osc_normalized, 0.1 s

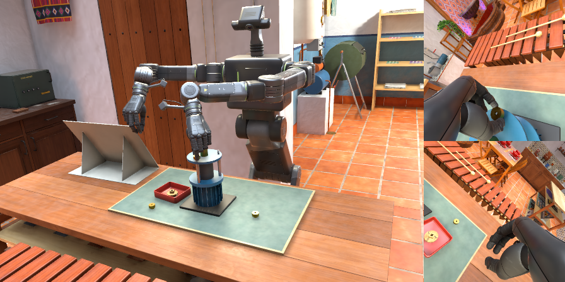R 534 -308 1115, 0 0 -100, 99 15 0, 11, tips 15 34 124, 24 60 125, 6 60 125, -10 40 66, -21 39 60. L 616 1 1072, 0 0 -100, -75 -67 0, 9, tips 15 -30 124, 15 -64 125, 6 -43 74, -10 -40 66, -21 -39 59. Base. Camera 1573 611 1519, -82 -47 -33, -47 88 -7

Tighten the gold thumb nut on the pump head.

[0.000, 0.000, 0.000, 0.000, 0.000, 0.000, 0.77, 0.000, 0.000, 0.000, 0.000, 0.000, 0.000, 0.000, 0.000, 0.000, 0.000, 0.000, 0.000, 0.000, 0.000, 0.000, 0.001, -0.007, -0.002, -0.003, -0.009, -0.300, 1.00, 0.000, 0.000, 0.000, 0.000, 0.000, 0.000, 0.000, 0.000, 0.000, 0.000, 0.000, 0.000, 0.001, 0.000, -0.008, 0.000, 0.000, 0.000]
